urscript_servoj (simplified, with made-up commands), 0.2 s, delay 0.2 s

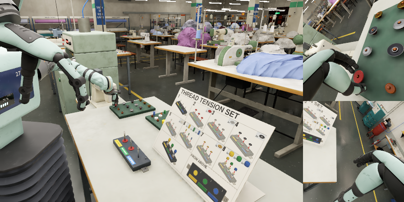R joints 105 94 -65 111 -117 98 -166, 467 -309 1225, 0 0 -100, 100 0 0, 81, tips 13 -10 103, 18 89 104, 3 90 105. L joints -33 74 12 117 64 -103 146, 239 594 835, 0 3 -100, 4 -100 -3, 34, tips 13 -16 105, 20 -63 106, 5 -62 105. Torso joints 252. Base. Camera 664 -575 1336, -14 92 -37, 99 15 -1
right: servoj([1.8372, 1.6464, -1.1371, 1.9369, -2.0382, 1.7119, -2.9017])
right: rq_move(0)
right: set_thumb([0.013, -0.010, 0.103])
right: set_index([0.018, 0.089, 0.104])
right: set_middle([0.003, 0.090, 0.105])
left: servoj([-0.5677, 1.2864, 0.2041, 2.0348, 1.1177, -1.7956, 2.5468])
left: rq_move(147)
left: set_thumb([0.013, -0.016, 0.105])
left: set_index([0.020, -0.063, 0.106])
left: set_middle([0.005, -0.062, 0.105])
set_torso([0.252])
set_base([0.000, 0.000, 0.0000])

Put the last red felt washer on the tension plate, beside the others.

left: servoj([-0.5678, 1.2843, 0.2035, 2.0343, 1.1138, -1.7925, 2.5459])
left: rq_move(185)
left: set_thumb([0.013, -0.023, 0.105])
left: set_index([0.020, -0.056, 0.106])
left: set_middle([0.005, -0.057, 0.105])
set_base([0.000, 0.000, -0.0001])
